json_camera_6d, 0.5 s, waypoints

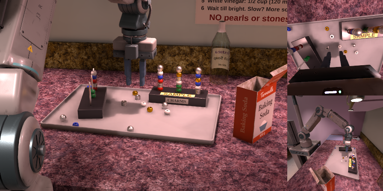R -23 -41 1162, 1 92 38, 97 8 -23, 28. Base. Camera 494, -1 -92 -39
{"arm": {"position": [-0.023, -0.041, 1.162], "rotation": [0.242, -0.372, 0.896, 0.970, 0.083, -0.228], "gripper": 0.028}, "base": [0.000, 0.000, 0.000]}

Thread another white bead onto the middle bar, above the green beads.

{"arm": {"position": [-0.002, -0.007, 1.176], "rotation": [0.259, -0.378, 0.889, 0.966, 0.087, -0.244], "gripper": 0.028}, "base": [0.000, 0.000, 0.000]}
